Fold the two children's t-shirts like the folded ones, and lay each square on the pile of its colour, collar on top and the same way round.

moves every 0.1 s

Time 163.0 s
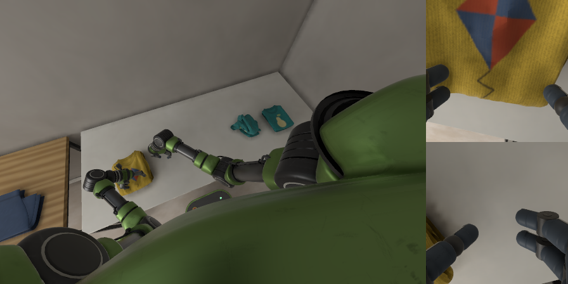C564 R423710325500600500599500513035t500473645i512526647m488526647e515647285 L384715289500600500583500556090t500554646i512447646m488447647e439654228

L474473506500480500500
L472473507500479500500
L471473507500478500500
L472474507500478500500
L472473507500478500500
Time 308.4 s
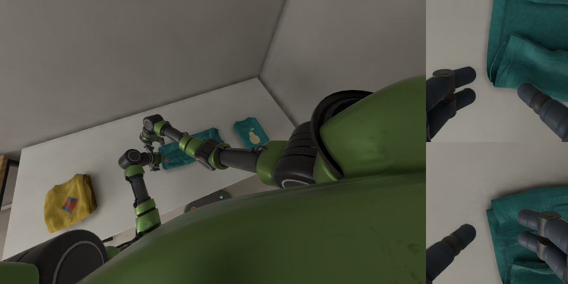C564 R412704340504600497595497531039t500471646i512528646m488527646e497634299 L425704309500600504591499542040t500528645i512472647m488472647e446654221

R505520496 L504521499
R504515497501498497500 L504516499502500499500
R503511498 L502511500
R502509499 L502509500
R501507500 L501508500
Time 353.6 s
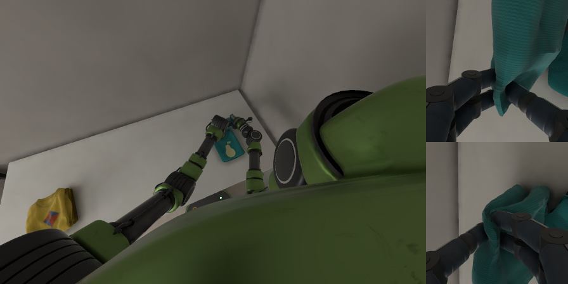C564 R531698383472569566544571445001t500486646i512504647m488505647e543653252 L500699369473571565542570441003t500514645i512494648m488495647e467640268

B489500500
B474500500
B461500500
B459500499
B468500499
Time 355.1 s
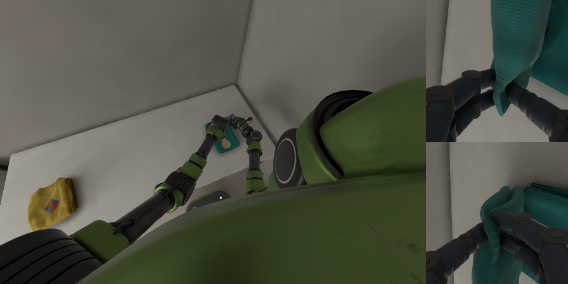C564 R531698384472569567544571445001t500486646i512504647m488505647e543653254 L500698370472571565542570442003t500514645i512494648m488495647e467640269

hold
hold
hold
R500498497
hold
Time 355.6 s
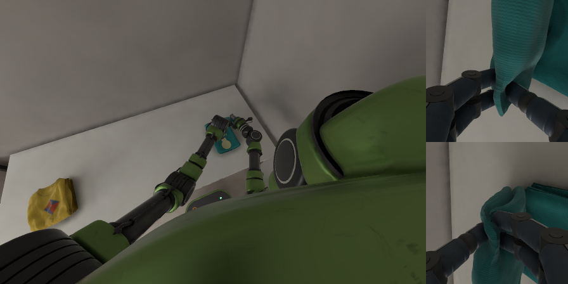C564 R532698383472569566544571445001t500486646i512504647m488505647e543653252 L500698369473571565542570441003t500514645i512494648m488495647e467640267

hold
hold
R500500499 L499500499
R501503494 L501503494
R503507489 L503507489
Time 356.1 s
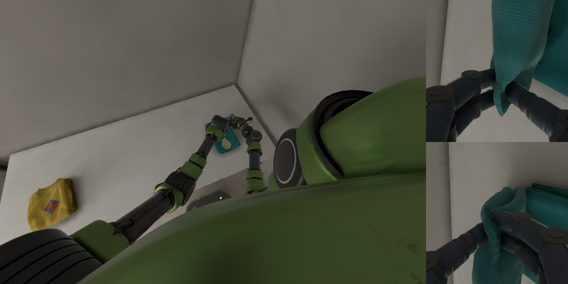C564 R532698383472569566544571445001t500486646i512504647m488505647e543653252 L500699369473571565542570441003t500514645i512494648m488495647e467640267

R504510485 L505510485
R505511484 L505511484
R506512484 L505512484
R506513484 L505512484501500500500
R506514485 L505513485
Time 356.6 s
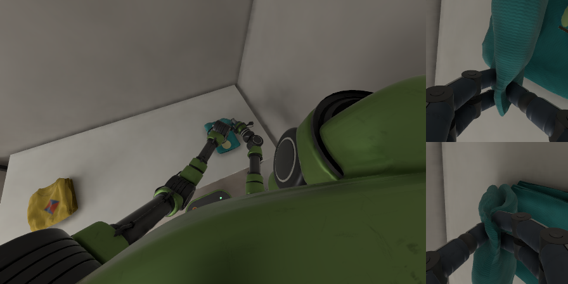C564 R534703377472569566544571445001t500486646i512504647m488505647e542652249 L502703364473571565542570442003t500514645i512494648m488495647e467642264

R505514485501500501500 L505514484
R505513485 L506514485
R505513485 L506514485
R505514485501500500500 L505514485
R506515485502500500500 L505514485
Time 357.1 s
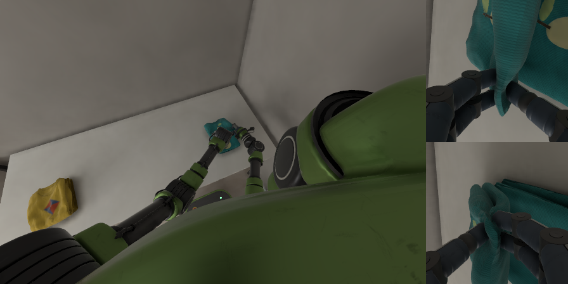C564 R536709372472569567544572445001t500486646i512504647m488505647e540652247 L504709359472570565542570442003t500514645i512494648m488495647e467644260

R505515485 L505514485
R506514486 L505514486
R505514486501500501500 L505514486
R505513486 L505514486
R503510489 L504510489
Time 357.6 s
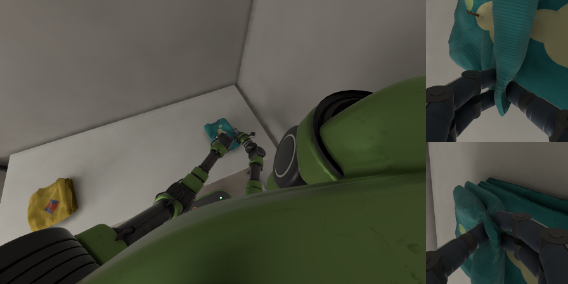C564 R538715367471567568543573447001t500486646i512504647m488505647e539651246 L507715354472570565542570442003t500514645i512494648m488495647e467645258

R502505493501500500500
Rm500478488
hold
hold
R499499499
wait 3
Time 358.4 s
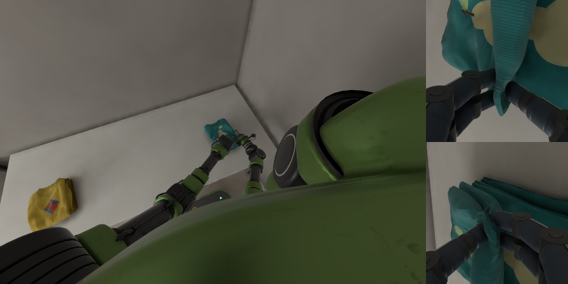C564 R539717365471567569543573447001t500486646i512504647m488505647e538651246 L507716352473571565542570442003t500514645i512494648m488495647e467645257

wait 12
R501502496 L500502497
R502504494501501500500 L502504495
R504506491 L503506493500501499500
R504506490502501499500 L504506492
R505506490 L503507492501501499500
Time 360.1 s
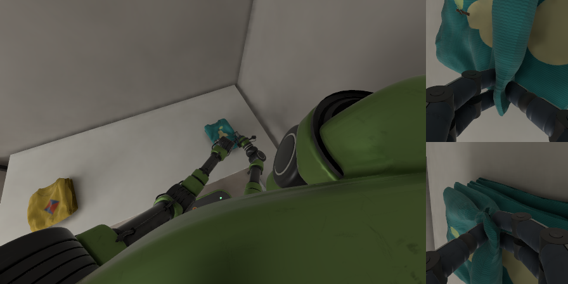C564 R540718364472566569543573448001t500486646i512504647m488505647e537651245 L508718351473571565542570442003t500514645i512494648m488495647e467645256

R505506490502501499500 L504507492501501499500
R504507490 L503507492501501499500
R504507490501501499500 L504507492
R504507490501501499500 L503507492500501499500
R504507490502501499500 L503507492
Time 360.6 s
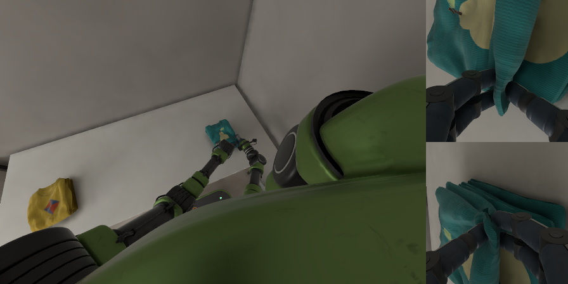C564 R542722360474565571544574449001t500486646i512504647m488505647e536651245 L510721348475571566542570442003t500514645i512494648m488495647e467646255

R504507490 L503507492501501498500
R504506491502501500500 L503507492
R503504493 L502505493
hold
hold
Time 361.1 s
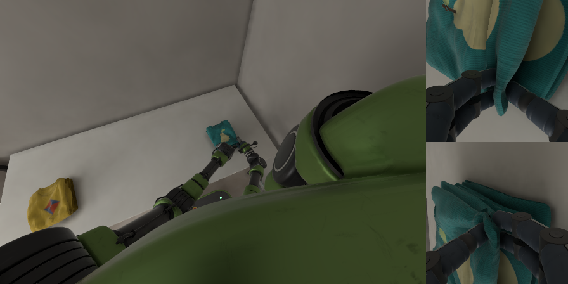C564 R543724357474564572543575449001t500486646i512504647m488505647e535651245 L511724346477570567543570442003t500514645i512494647m488495647e466646253

hold
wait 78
R500501498 L500502499
R501503498 L501503499
R502504498 L502505499501501501500
R503505498500501500500 L502505499
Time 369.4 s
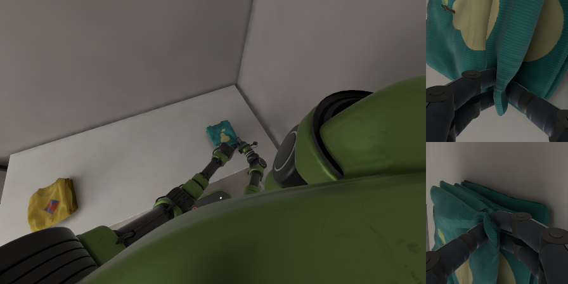C564 R544724357474564573543575450001t500486646i512504647m488505647e535651246 L511724346477570567542570442003t500514645i512494647m488495647e467646254

L502505499
hold
L500504499
hold
hold
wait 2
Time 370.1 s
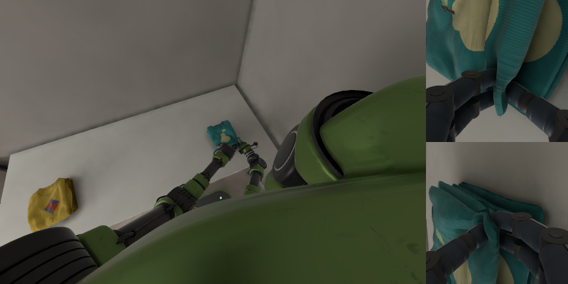C564 R544725357475564573543575449001t500486646i512504647m488505647e535651246 L512725346476569568541571443003t500514645i512494647m488494647e467646254

R499499500t500527485i500480489m500479489 L498501500t500476487i500521488m500522488
R498498501t500516492i500492494m500491494 Lt500486494i500509494m500510494
R498497501t500498498i500511499m500510499 L497500501t500503499i500491498m500491498
R498497502t500488500i500519500m500516499 L497499502t500512501i500481499m500481499
R498497502t500485500i500522500m500517499 L497498502t500515502i500480500m500480500
R497497501t500485501m500522501 L497497502t500516502i500483500m500481500
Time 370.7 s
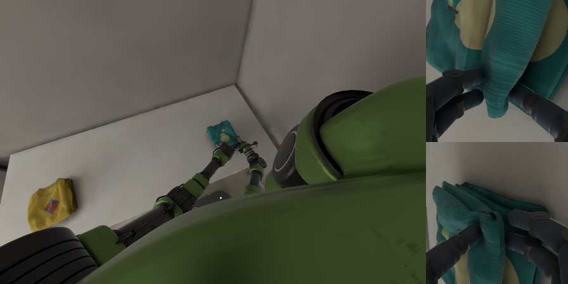C564 R544724358475564573543575449021t500478645i512519646m488513644e535651246 L511724347477569568541570442022t500519644i512480646m488480646e467646254

R497497501t500494500i500508500m500522501 L497498501t500514501i500493500m500492500
R497497501t500499501i500505501m500520502 L497498501t500513501i500499500m500499500
R498498501t500502500m500518502 L498498501t500511501
R498498501i500500501m500516502 L498498502t500510502
R498498501i500499500m500514502 L498498502
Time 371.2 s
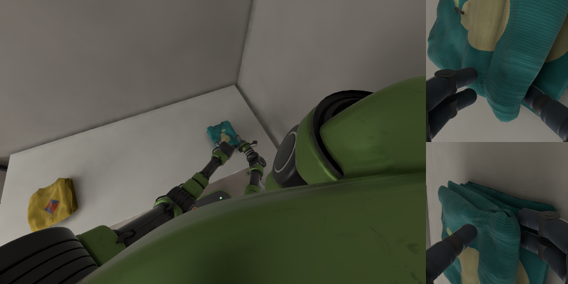C564 R543723359475564573543575449038t500472645i512527647m488527645e535651245 L511723348477570568542570442039t500529645i512474646m488473646e467646254

R498498501m500513502 L497498502t500507502
R498499501
R498499501m500510503 L498499502t500504501
Rm500508503 L498500501t500503501
L498500501t500502501
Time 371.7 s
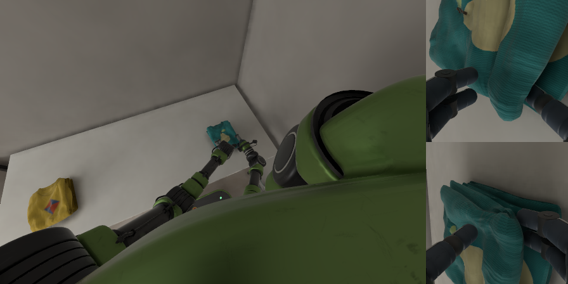C564 R542722360475564573543575449039t500473645i512527647m488531646e535651245 L510722349477570568542570442041t500531646i512474646m488474646e466646255

Rm500506502 Lt500501501
Rm500505502 Lt500500501
Rm500504501 Lt500500501
Rm500503501 Lt500499500
Rm500503501
Rm500503501 Lt500499500
R499500500t500491500i500509500m500513500 L499499500t500509500i500491500m500491500
R498499501t500489500i500510500m500517500 L498498501t500514499i500489500m500489500
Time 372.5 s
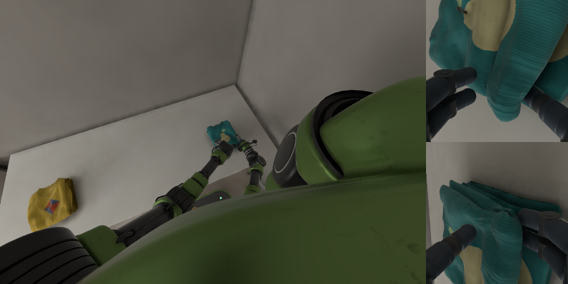C564 R542722360475564572543574449043t500469645i512530647m488529647e536651244 L510722349477570568542570442043t500530646i512471646m488470646e466646255

R498497501m500519500 L498496502t500515499
R498497501m500519500 L498496501t500514499m500495500
R498497501m500517500 L498496501t500512500
R498496501m500516500 L498497501t500510500
R498496500i500501500 L498497501
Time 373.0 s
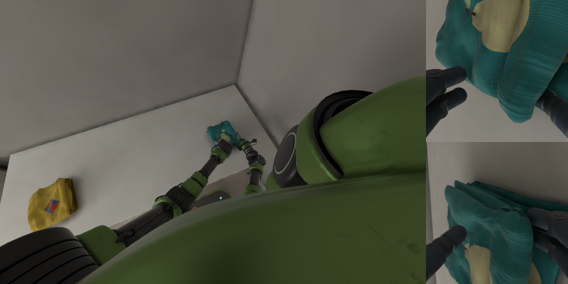C564 R542720361475564573543575449058t500462645i512536647m488539647e536651244 L509720350477570568542570442061t500541645i512463646m488464646e466646255

R498497500 L498497501
R498498500 Lt500505500
Rm500508500 Lt500503501
Rm500507500 L499499499t500501501
Rm500505500 Lt500500501
Rm500504500 Lt500499500
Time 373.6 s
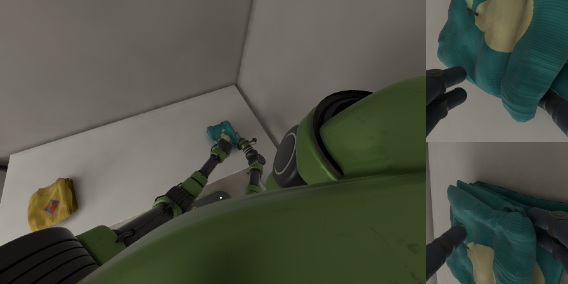C564 R541719361475564573543575449060t500462645i512537647m488543647e536650243 L509720350477570568542570442063t500543646i512463646m488464646e466646255

Rm500503500 Lt500498500
Rm500502500 Lt500497500
Rm500501500
Rm500500501 Lt500497500
Rm500499501
Rm500499501 L500499500t500498500
Rm500499500
Rm500499500
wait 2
B496500500
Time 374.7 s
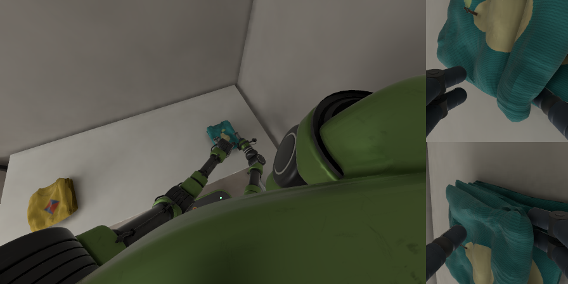C564 R541719361475564572543575449058t500462645i512537647m488538647e536650243 L509720350477570568541570442059t500539646i512463646m488464646e466646255

Rm500499500 B483500500
Rm500501500 B468500500
Rm500502500 L501498495501500500500 B457500499
R502497493501500500500 B456500499
B465500499
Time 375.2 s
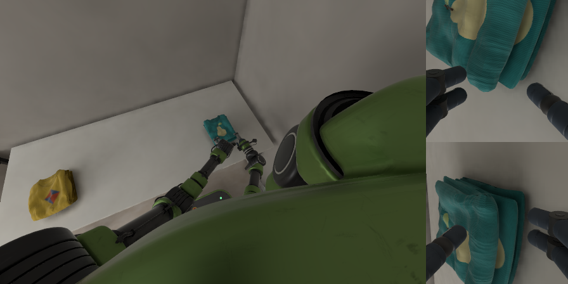C564 R541719361475564573543575449058t500462645i512537647m488537647e534650246 L509719350477569568541571443058t500538646i512463646m488464646e464646257

B482500500
hold
hold
R497502506
hold
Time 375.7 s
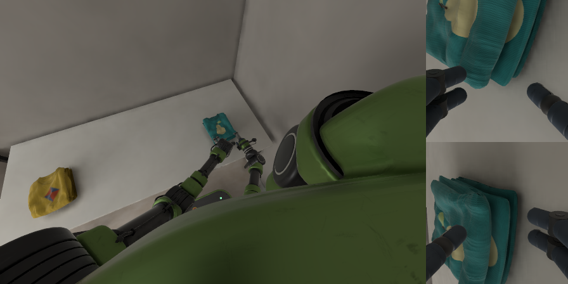C565 R542720360475565572543574449058t500462645i512537647m488537647e537650241 L509720349477570568542570442058t500538646i512463646m488464646e467646252

hold
hold
hold
hold
hold
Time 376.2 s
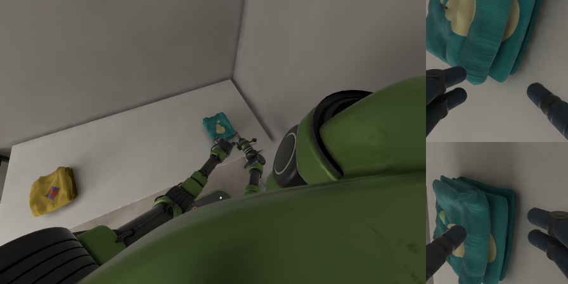C564 R541719361475564573543575449058t500462645i512537647m488537647e536651244 L509720351477569568542571443058t500538646i512463646m488464646e465646255

hold
hold
hold
hold
R499488498497496496500t500492500i500508500m500507500 L495490494499496496500
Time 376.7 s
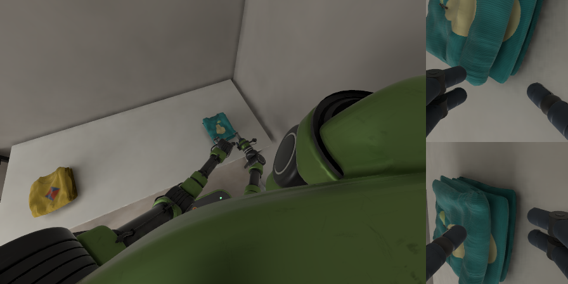C564 R541719361475564573543575449058t500462645i512537647m488537647e536650243 L509720350477569568542570443058t500538646i512463646m488464646e466646255

R499478498493492492500t500484500i500516500m500516500 L491482490497491493500
R499469498490489489500t500477500i500523500m500523500 L487474486496487490500
R499466496488488487500t500479500i500521500m500521500 L485471483496486489500
R500465496488487487500 L485470482496486489500
R499466497488487487500 L484471483496485489500
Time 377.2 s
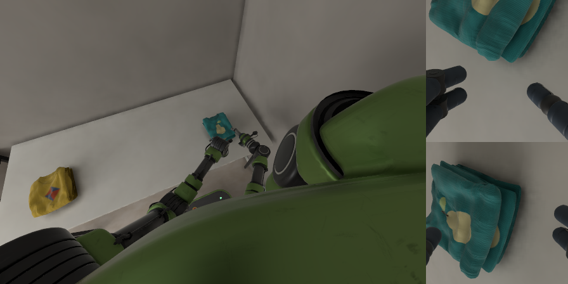C564 R541708360475577559561560448110t500436646i512563647m488563647e535650241 L504710345476576560560561448058t500538646i512463646m488464646e460649249

R496472500490487488500 L479475486495485488500
R492479504491487488500 L473480488494484488500
R487484508492486489500 L468485489493484488500
R485487510493486490500 L465486490493483488500
R484488510493486490500 L464487490493483488500
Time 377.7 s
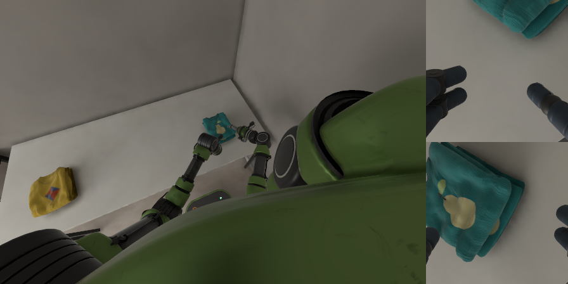C564 R538701361478586546577544454111t500435646i512564647m488564647e539651245 L494703340477584549577547457058t500538646i512463646m488464646e454651244

R484488510493486490500 L464487491493484488500
R484487510494486490500 L464487490492484488500
R484488510494486490500 L464487490492484489500
R483488510493486490500 L464488490492483489500
R483488510493485490500 L464488490493483489500
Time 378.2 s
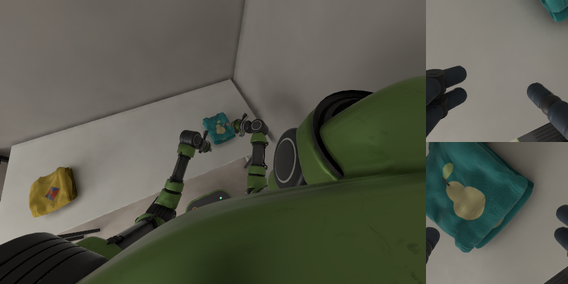C564 R531697366484593533591527468111t500435646i512564647m488564647e544653255 L479698336482592534593527474058t500538646i512463646m488464646e449652240

R483488510493485490500 L464487491493483488500
R483489511494485490500 L463488490493483488500
R481490517496484491500 L459491487494483490500
R478492525499483493500 L456494484494482491500
R475494532502481494500 L452496480495482493500
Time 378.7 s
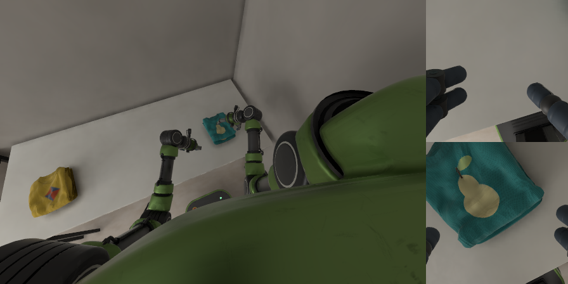C564 R525693371489596525598515485111t500435646i512564647m488564647e546654269 L466695332489597524599513492058t500538646i512463646m488464646e445653236

R474495536503480495500 L450498478495481494500
R473495538504479495500 L449499478496481495500
R473495538504479496500 L449500478496480495500
R473496538504479496500 L449500478495480495500
R472496538504479496500 L449499477495480495500
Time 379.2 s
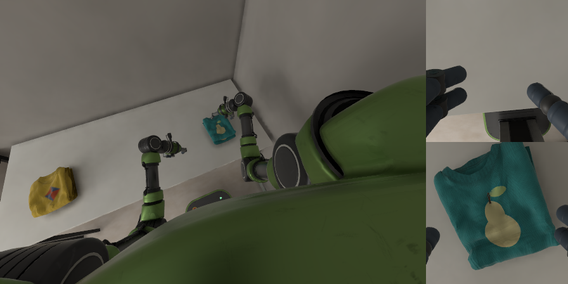C564 R513692388489596526598507516111t500435646i512564647m488564647e544651288 L444694323493599514598504521058t500538646i512463646m488464646e443654228

R473495538505480495500 L449499477495481495500
R474495536505480495500 L452499478496482495500
R481496526 L465500484497487497500
R489497514502492498500 L480500490
L493500495499497500500
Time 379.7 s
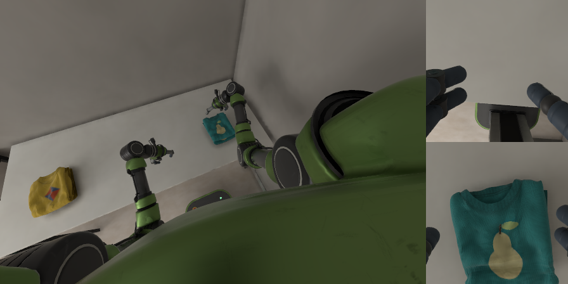C564 R506691399488595528593501536111t500435646i512564647m488564647e541646304 L429695316497600508592500539058t500538646i512463646m488464646e444654225

hold
L500499499
hold
R499508501499500500500t500497500i500503500m500503500
R497523503496499499500
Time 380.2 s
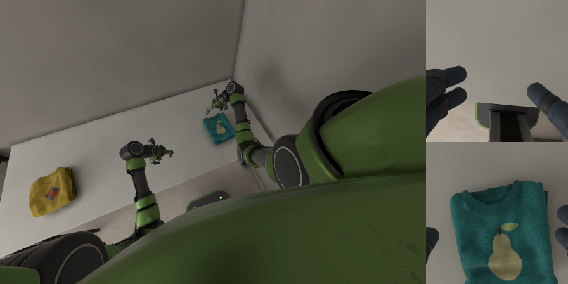C564 R505692400488595528593501536114t500433646i512565647m488565647e540646305 L429694317496600508592500539058t500538646i512463646m488464646e444654225

R496537505494499498500
R495545505493499497500
R495548505493499496500
R495548506493499496500
R496544504494499497500
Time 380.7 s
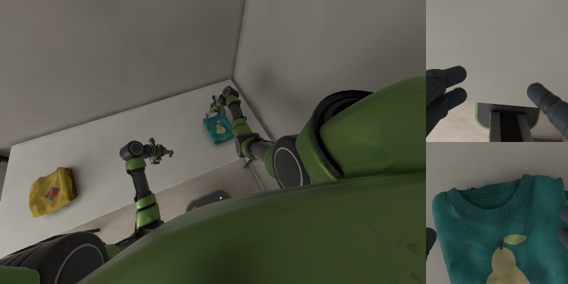C564 R503710402492598518593501537118t500432646i512567647m488567647e538642313 L429694317496600508592500539058t500538646i512463646m488464646e444654225

R498535502
R499527500
R500522499
R500518499
R500515499
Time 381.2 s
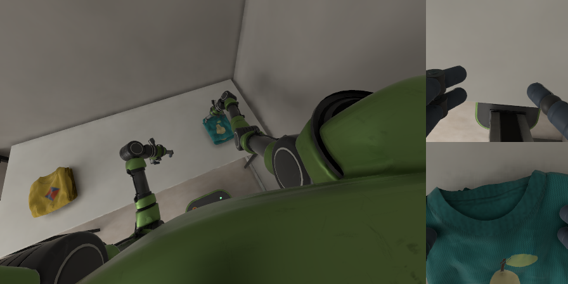C564 R503721402492598516593501538118t500432646i512567647m488567647e537637319 L429694316496600508592500539058t500538646i512463646m488464646e444654225

R500511499
R500509499
R500506499
hold
hold
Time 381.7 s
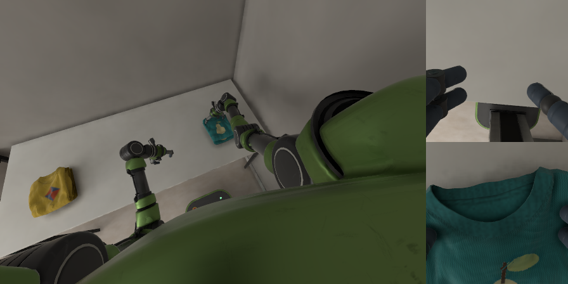C564 R503724403493598516593501538118t500432646i512567647m488567647e537636321 L429694317496600508592500539058t500538646i512463646m488464646e444654225

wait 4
Rm500499500
hold
R500495498t500501500
R500486498
R501478498
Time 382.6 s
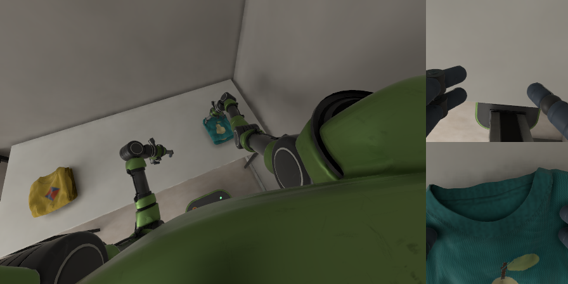C564 R503723403493598516593501538117t500432646i512567647m488567646e537637320 L429694317496600508592500539058t500538646i512463646m488464646e444654225

R501473499500500500500
R501477499t500499500
R500485498
hold
hold
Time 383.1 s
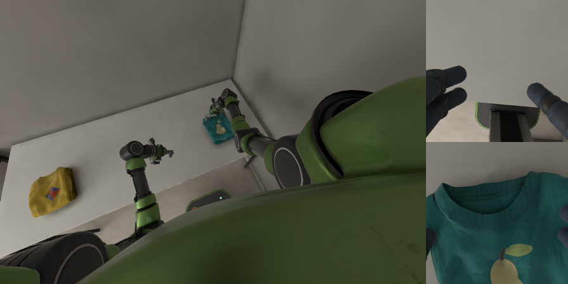C564 R503715402493598516593501538118t500432646i512567647m488567647e537639317 L429694317496600508592500539058t500538646i512463646m488464646e444654225

hold
R507499485498500499500
R514499470496500498500
R520499456494500498500
R521499453494500497500
